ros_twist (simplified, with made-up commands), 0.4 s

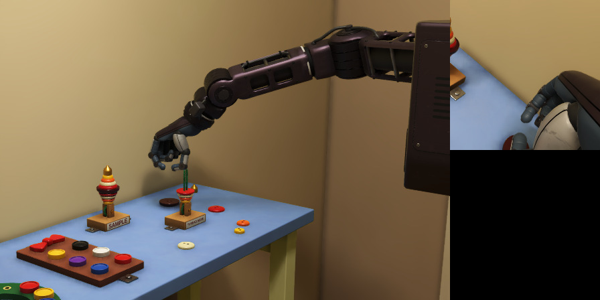R 660 -116 80, -2 18 -98, 99 12 0, 8, tips 14 22 90, 15 48 92, 5 37 62, -8 34 56, -18 33 50. Camera -170 938 424, 54 -82 -22, -83 -55 2

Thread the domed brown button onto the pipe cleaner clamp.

twist: {linear: {x: 0.000, y: 0.000, z: 0.000}, angular: {x: 0.00, y: 0.00, z: 0.00}}
gripper: {position: 0.005}
thumb: {thumb_x: 0.001, thumb_y: 0.008, thumb_z: -0.002}
index: {index_x: 0.002, index_y: -0.007, index_z: -0.004}
middle: {middle_x: 0.000, middle_y: 0.000, middle_z: 0.000}
ring: {ring_x: 0.000, ring_y: 0.000, ring_z: -0.003}
little: {little_x: 0.000, little_y: 0.000, little_z: -0.003}
